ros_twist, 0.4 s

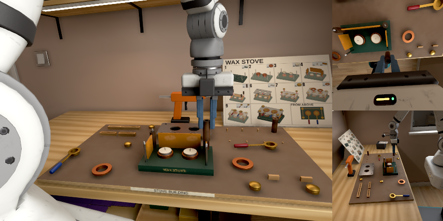R 442 -140 150, 0 0 -100, 14 -99 0, 16. Base. Camera -13 -204 329, 90 33 -30, 32 -94 -6

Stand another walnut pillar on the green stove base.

twist: {linear: {x: 0.000, y: 0.000, z: -0.022}, angular: {x: 0.01, y: -0.02, z: 0.00}}
gripper: {position: 0.000}
cmd_vel: {linear: {x: 0.000, y: 0.000}, angular: {z: 0.000}}
